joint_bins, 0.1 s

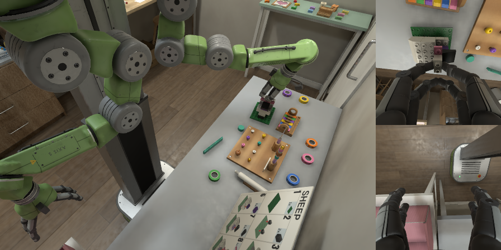R joints 98 -66 73 94 136 126 -53, 51 -405 103, 0 0 -100, 0 100 0, 126, tips 18 -74 147, 18 74 147, -18 74 147, -18 -74 147. L joints 37 -11 82 26 48 -145 116, 361 459 138, -30 -2 -95, 12 -99 -2, 9, tips 19 11 145, 18 -14 145, -18 -5 145, -18 5 145. Torso joints 837. Base. Camera 514 -331 786, -39 52 -76, 80 60 0

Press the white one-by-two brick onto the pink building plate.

128 128 128 128 128 128 128 255 128 128 128 128 128 128 128 128 128 128 128 128 128 128 128 128 128 128 128 0 128 128 128 128 128 128 128 128 128 128 128 128 128 128 128 128
